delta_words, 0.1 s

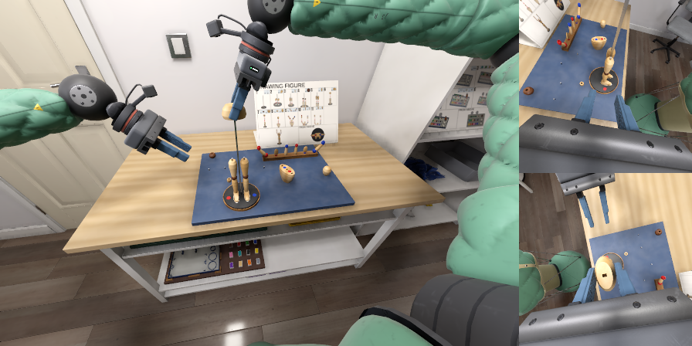R -61 165 425, -40 91 -6, -16 0 99, 33. L -200 268 404, 70 70 12, 15 2 -99, 35. Camera 487, 0 65 76, 100 0 0

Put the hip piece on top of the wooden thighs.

R left 1 down 14 tipaway 0 close 10 L right 0 tipaway 0
